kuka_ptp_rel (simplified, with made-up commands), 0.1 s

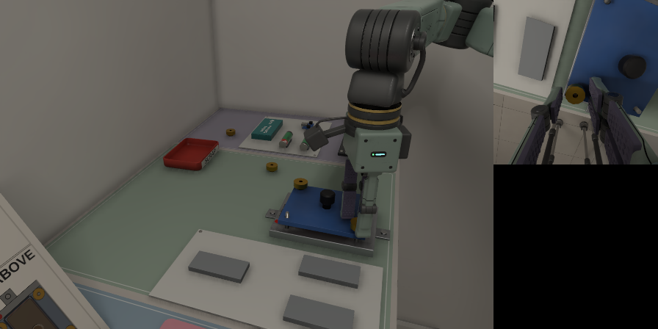R joints 53 102 -83 119 -76 91 60, 636 61 880, 0 0 -100, 13 -99 0, 34. Torso joints 618. Camera 709 532 1204, 17 -87 -46, -98 -18 -3

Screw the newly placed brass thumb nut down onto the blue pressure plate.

PTP_REL {A1 -0.05, A2 -1.01, A3 0.57, A4 0.02, A5 -0.55, A6 1.09, A7 -13.08}
